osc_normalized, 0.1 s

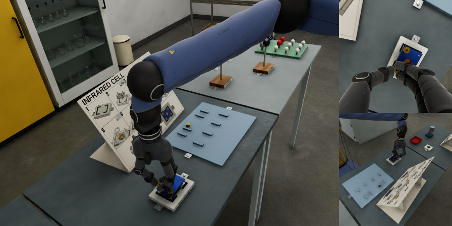R 848 287 55, 1 0 -100, -97 -26 -1, 1, tips 0 -14 175, 15 8 177, -15 11 178. Camera 491 718 684, 46 -69 -57, -86 -49 -10

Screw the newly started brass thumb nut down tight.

[0.003, -0.005, 0.001, 0.002, 0.000, -0.298, 1.00, 0.000, 0.000, 0.000, 0.000, 0.000, 0.000, 0.000, 0.000, 0.000]
